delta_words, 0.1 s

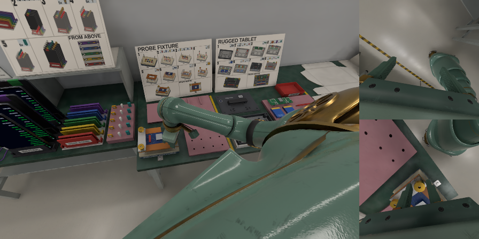R -23 548 291, 0 100 0, -31 0 -95, 34. L -535 425 -153, 0 100 0, 79 0 62, 110. Base. Head -38 53. Camera 624, 0 80 60, 100 0 0

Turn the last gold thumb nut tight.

R up 1 ccw 8 close 34 L right 0 E501500
